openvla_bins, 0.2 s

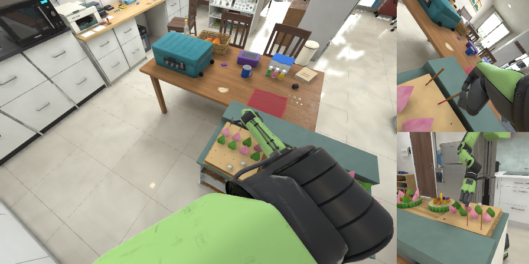R 295 -69 924, 22 45 87, 15 -89 42, 0, tips 18 37 106, 19 54 107, 6 43 68, -10 41 60. Base. Head -28 58. Camera 897, 0 -53 -85

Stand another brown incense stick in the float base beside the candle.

126 124 118 125 134 144 0 128 128 128 128 128 128 128 128 128 128 128 128 128 128 128 128 128
